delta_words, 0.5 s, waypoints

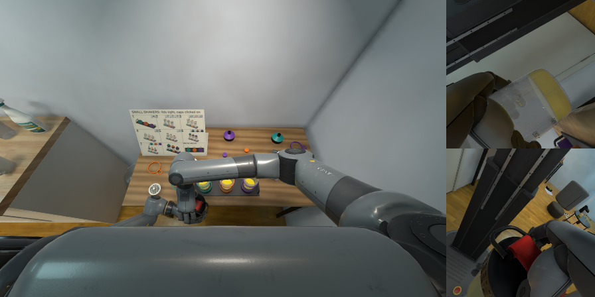R -124 661 124, -1 100 1, -3 1 -100, 92, tips 16 -12 121, 28 97 124, 6 96 125, -16 87 121. L -105 778 135, 86 23 46, -45 -7 89, 50, tips 20 -10 122, 27 -81 124, 6 -72 127, -15 -77 121. Base. Head 0 58. Camera 1655, 0 85 53, 100 0 0

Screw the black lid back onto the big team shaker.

R right 1 down 3 away 2 cw 53 close 15t503534503i497466498m500478498r500496500 L right 1 up 1 away 2 tipaway 0 close 15t500456489i499520498m500528491r500506499 B500500500
